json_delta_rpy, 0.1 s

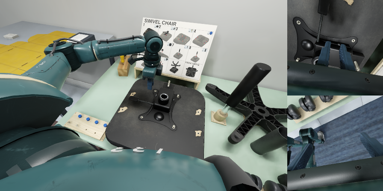R 268 -422 250, -1 0 -100, 0 -100 0, 110. L 477 236 190, 1 0 -100, 97 24 0, 22. Base. Head 32 48. Camera 96 41 587, 57 35 -74, 52 -85 0

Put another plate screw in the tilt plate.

{"left": {"position": {"x": -16.4, "y": 17.9, "z": -0.6}, "rotation": {"roll": -0.1, "pitch": -0.2, "yaw": 0.4}}}
